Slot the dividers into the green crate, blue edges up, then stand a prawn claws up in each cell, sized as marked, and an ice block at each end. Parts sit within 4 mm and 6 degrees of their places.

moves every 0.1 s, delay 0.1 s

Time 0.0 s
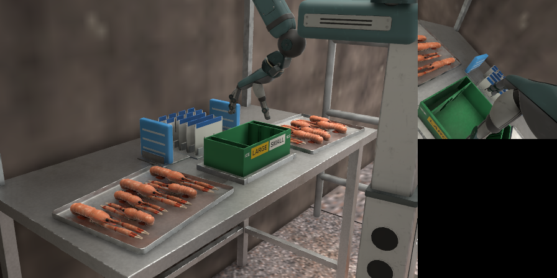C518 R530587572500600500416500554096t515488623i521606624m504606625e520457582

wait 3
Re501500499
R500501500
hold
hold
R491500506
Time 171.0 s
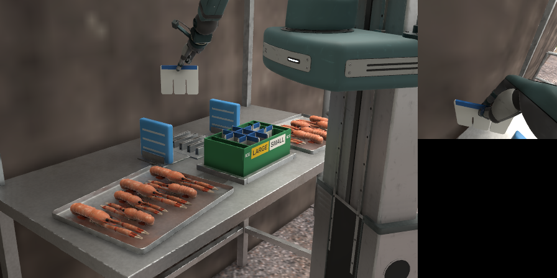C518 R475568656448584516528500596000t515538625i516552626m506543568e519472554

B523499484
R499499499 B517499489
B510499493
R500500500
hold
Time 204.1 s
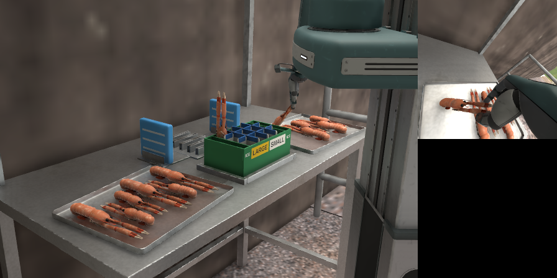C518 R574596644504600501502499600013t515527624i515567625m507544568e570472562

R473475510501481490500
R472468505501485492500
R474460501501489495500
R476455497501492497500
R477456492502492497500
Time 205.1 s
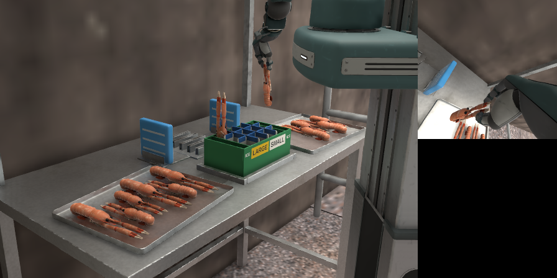C518 R546562637526595519451496587012t516528624i516567625m507544567e556442548

R465500456509480490500t500506499m500501498
R467502454509480490500
R471502451509481490500
R474501449510481491500
R478501448510482491500
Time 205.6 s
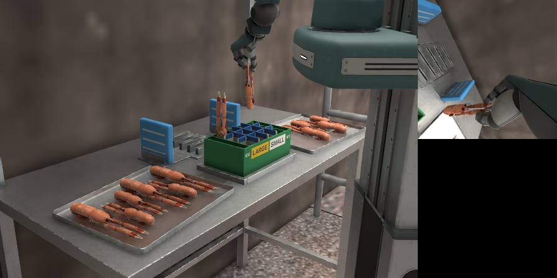C518 R530561614531583546422495563012t516528624i515566626m507545565e547435540

R483501449510483491500
R489502452509486492500
R493504457507488494500
R497505465505491495500
R500506474503494497500
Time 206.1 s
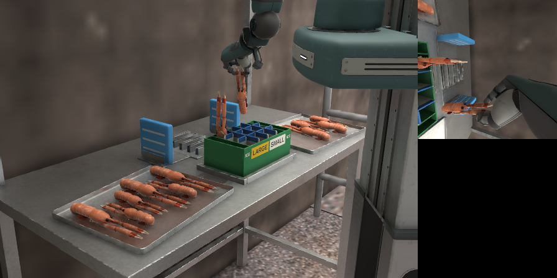C518 R523562589527569567408499539012t516528624i515566626m507545565e540435537

R501505484502497499500t500505499i501495499
R501503492t500503499i501496499m500499501
R501502497m500499502
hold
Ri500497499m500500502
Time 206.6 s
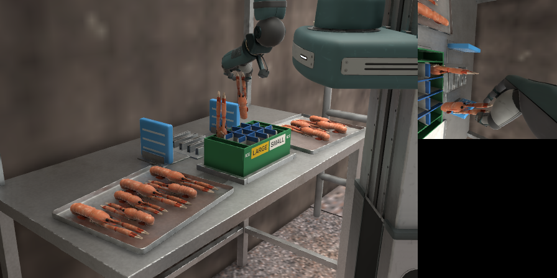C518 R523563583526567570406499535012t516527624i515566625m507544566e538437538

hold
hold
hold
R500499501498501501500
R501499503496503502500
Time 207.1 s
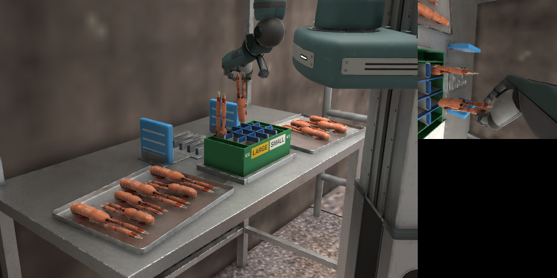C518 R523563583526567569406500535012t516528624i515566625m507544567e538436538

R501499504495505504500
R502498505494507506500
R502498507492508506500
R502498507491509507500
R502497507490510507500
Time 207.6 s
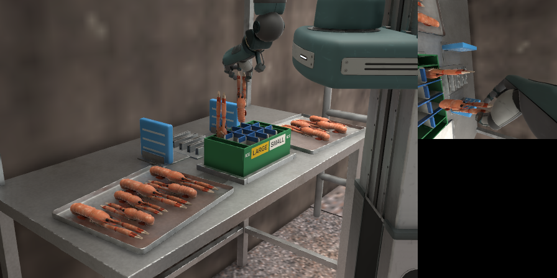C518 R524563585527577558411496546012t516528624i515566625m507544567e541433536

R503497508490511507500
R503498508491511507500
R503498507491511507500
R502498507491511507500
R502498507492511507500
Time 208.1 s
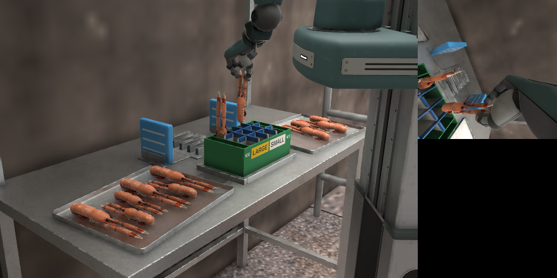C518 R526563588525589537423495564012t516528624i515566625m507544567e545430533

R503498506493510506500
R503498505494508504500
R502498504496506503500
R501499502497504502500
R500500501
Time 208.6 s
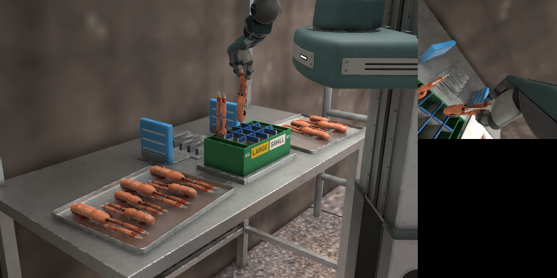C518 R526562591521595524434496575012t516528624i515566625m507544567e547428532

R500500501
hold
hold
hold
R501500500500501500500
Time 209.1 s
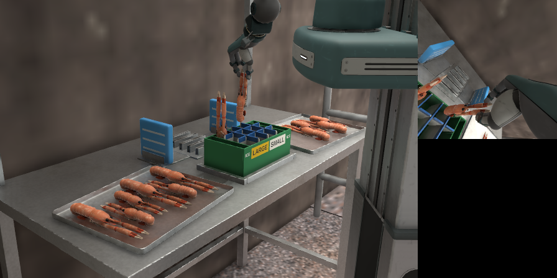C518 R527562591521595523435496576012t516528624i515566625m507544567e547428533

R502501501
R503503502500501500500
R504505502500501500500
R503509502500501500500
R502515501
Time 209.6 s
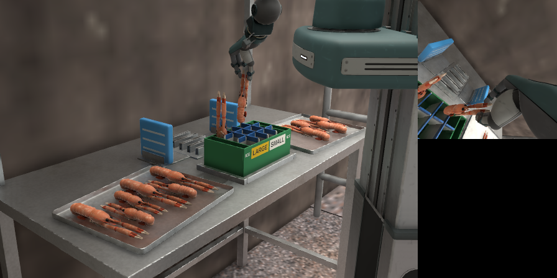C518 R528564592521595522436496577012t516528624i515566625m507544567e547430535

R501524500
R501532500
R500538501
R500540500
R500535499
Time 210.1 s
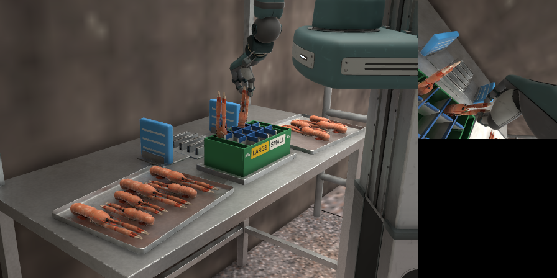C518 R528580592521595522436496577012t516528624i515566625m507544568e543445547

R500527499
R500519499
R500512500
R500506500
hold
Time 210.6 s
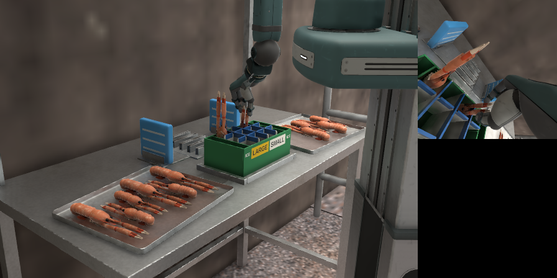C518 R529591592521595522436496577012t516528624i515566625m507544568e541454552

hold
R498500498502497499500t500503500i501495499
R497500497503495497500
R497501497503494496500
R497501497503494496500t500503499i500497499
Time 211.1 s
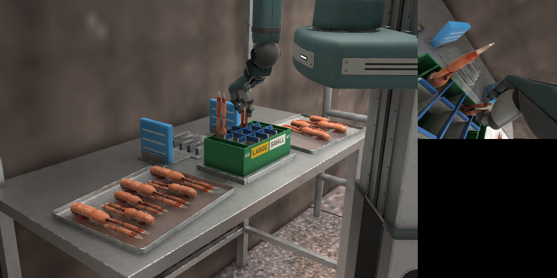C518 R528591591523594526432496574013t515527625i515566625m507544568e540454552

Rt500501500i500499500
R500501499501499500500t500499500i500501500
Rt500497500i500503500
R500500500t501495500i500505500
R500500500500500500500t501493500i500508500m500500502
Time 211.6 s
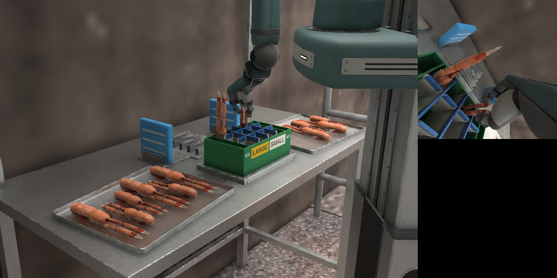C518 R527592591524593529429496571016t515525625i515568625m507544568e540455552

Rt500495500i500505500m500500505
Rm500500505
R500498500m500500504
R500489500
R500478500
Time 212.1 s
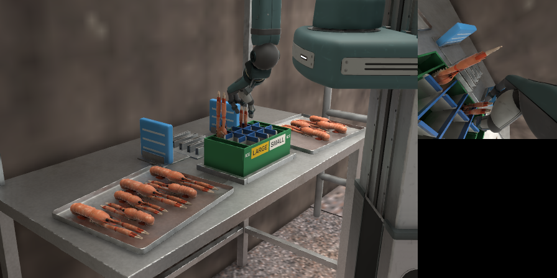C518 R527591591524593529429496571024t515520625i515574625m507544573e540453551

R500466500
R500457500
R500453500
R500454500
R500462500
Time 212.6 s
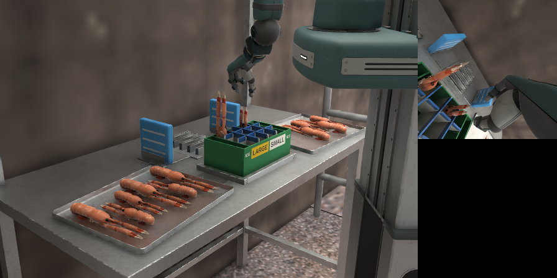C518 R527570591524592530429495571024t515520625i515574625m507544574e545433537

R500473500
R500486501
R500496501
hold
hold
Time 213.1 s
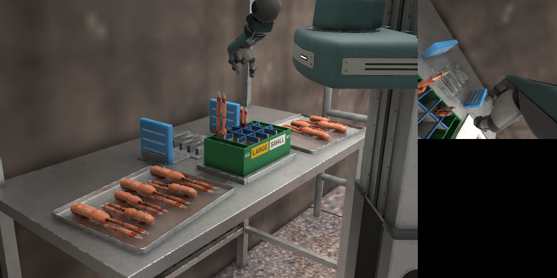C518 R527560591524593529429496571024t515520625i515574625m507544574e547428532

hold
hold
B499500504
B498500512
B497500522
B495500530
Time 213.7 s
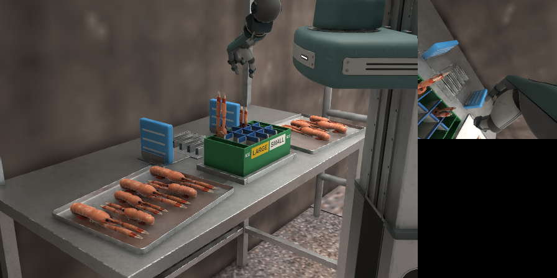C518 R525560590523593530428496569024t515520625i515574625m507544574e546428531

B494500537
R500500499 B492500546
B491500553
B490499560
B489499566
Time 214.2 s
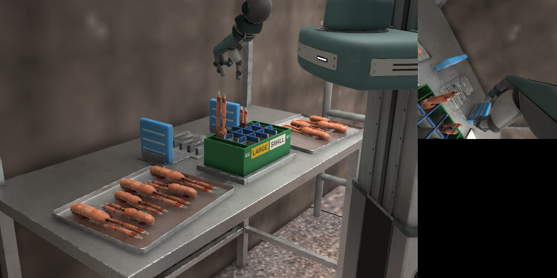C518 R513560580518593533418496557024t515520625i515574625m507544574e542428524

R499500500 B488499571
B487499576
B487499580
B486499583
B486499586
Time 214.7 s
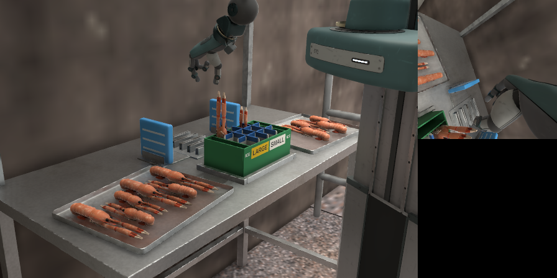C518 R495560559509593537406496533024t515520625i515574625m507544574e538428513

B485499587
B485499587
B485499587
B486499586
B486499583
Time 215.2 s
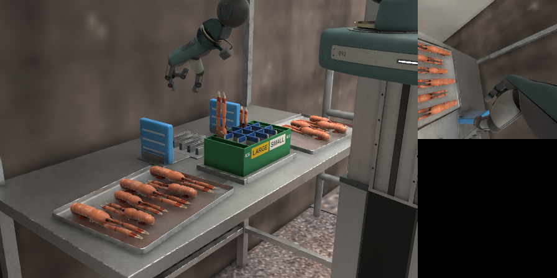C518 R482560530497593538400496502024t515520625i515574625m507544574e537428499

B487499579
B487499575
B488499570
B489499564
B490499558
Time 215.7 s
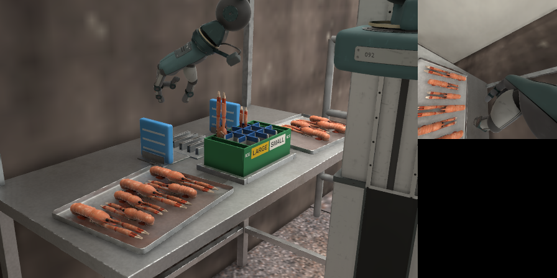C518 R479560502487593535403496475024t515520625i515574625m507544574e540428488

B491499551
R500500500 B492499543
B494499534
R500500500 B495499526
B497500518
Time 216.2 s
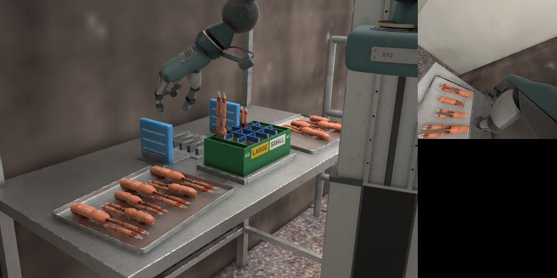C518 R481560485481593533409496459024t515520625i515574625m507544574e543428482

R500500501 B498500509
B497500500
B490500493
B479500487
B467500481
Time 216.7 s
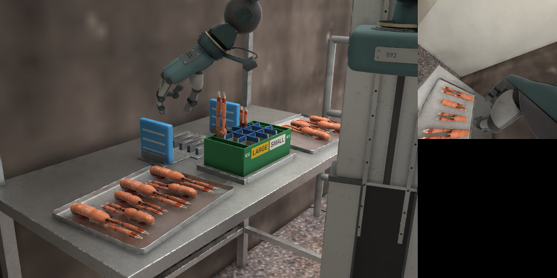C518 R482561486481592533409496458024t515520625i515574625m507544574e545428486

B457500476
B449501471
B443501466
R500499501 B438502464
B434502462
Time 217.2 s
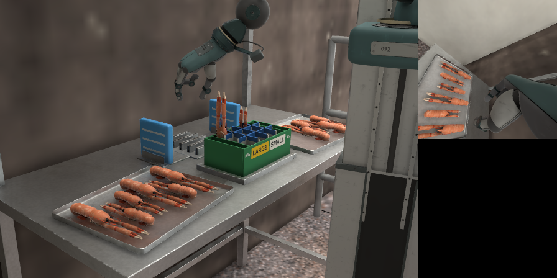C518 R492560523484593535405496468024t515520625i515574625m507544574e555428519

B433502461
R501500500 B434502462
B438502464
B443502467
B450501471
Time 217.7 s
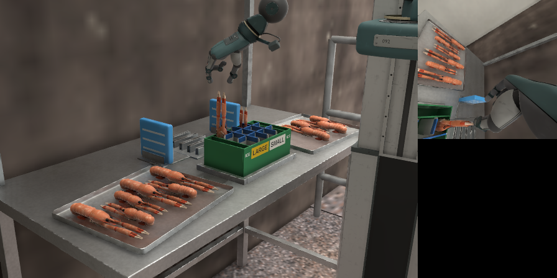C518 R512560571489593536402496482024t515520625i515574625m507544574e574428556

B457501476
B467501481
B478501487
R499500498 B489500494
B497500496
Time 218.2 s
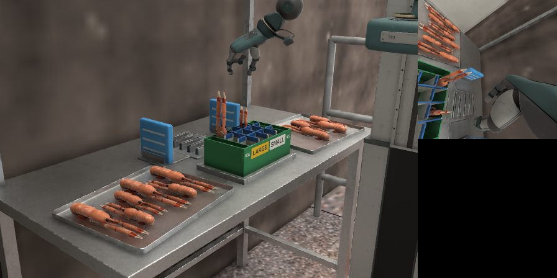C518 R525560595492593537401496489024t515520625i515574625m507544574e584428573

B499500489
B498500478
B496500467
R500500502 B495500458
B493501450
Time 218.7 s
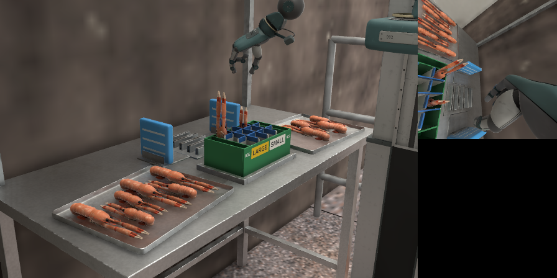C518 R528560604495593538400496496024t515520625i515574625m507544574e585428579

R500500500 B492501443
B491501436
B491501430
B490501425
R500500500 B490501422
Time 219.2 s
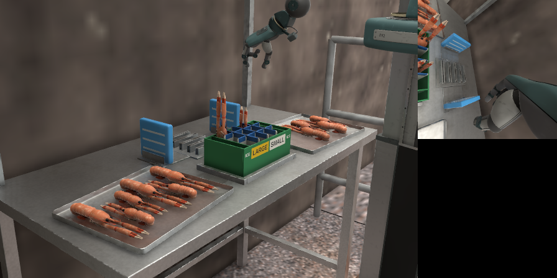C518 R544560634504593538402496520024t515520625i515574625m507544574e594428597

B490501421
B490501420
B489501421
B489501422
B490501426
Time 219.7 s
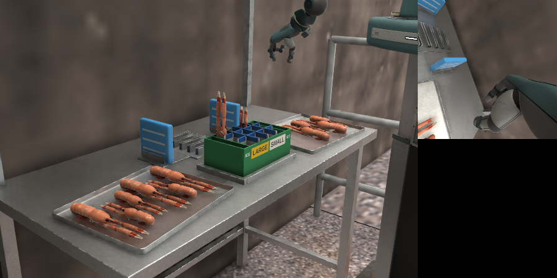C518 R573560665515593535412496548024t515520625i515574625m507544574e610428615

B491501430
B492501436
B493501443
B494501450
B495501459
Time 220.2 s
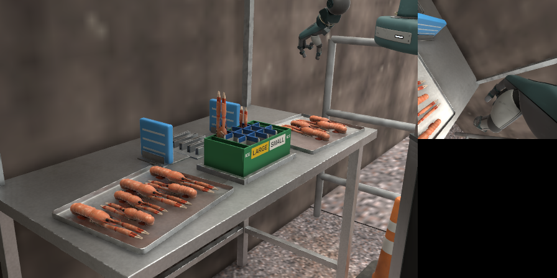C518 R602560682523593530427496568024t515520625i515574625m507544574e625428624

B496501468
R499500499 B497501479
B498501489
hold
hold
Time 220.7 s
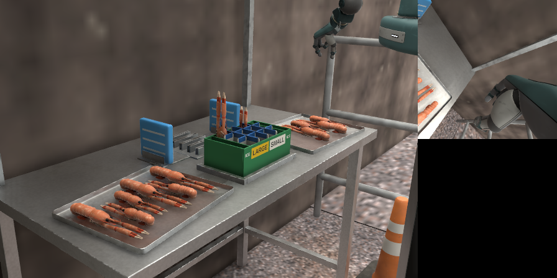C518 R614560687525593528433496574024t515520625i515574625m507544574e630428627

hold
R487500500500497500500t500499500i500501500 B500500500
R473501500500494500500
R460501499500490499500
R451501498500488499500
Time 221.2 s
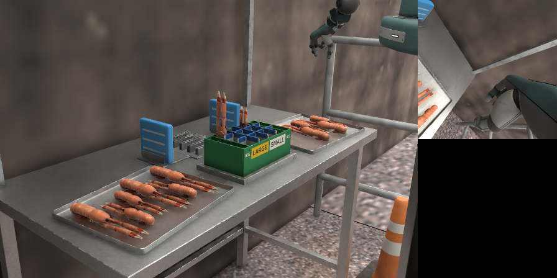C518 R606561687524593530428496570025t515519625i515575625m507544574e626429626

R446502495500488500500
R444502491501487500500
R444501488501487500500
R444501485500488500500
R445501482500488500500
